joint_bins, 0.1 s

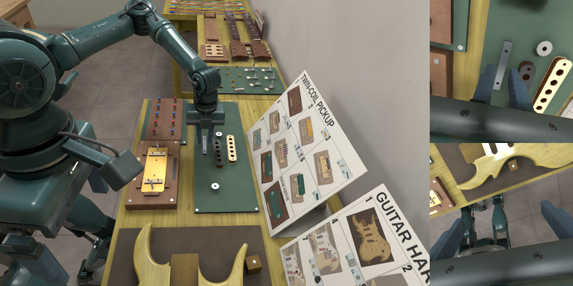R joints 146 48 -112 105 -50 102 -126, 364 -220 1163, 0 0 -100, 0 -100 0, 110. L joints 108 49 -119 99 -80 74 -37, 474 256 889, 0 0 -100, 99 12 0, 22. Torso joints 344. Base. Camera 525 -386 1471, -2 73 -68, 100 7 5

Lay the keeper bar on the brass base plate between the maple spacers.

128 128 128 128 128 128 128 255 127 128 128 128 127 127 128 51 128 128 128 128
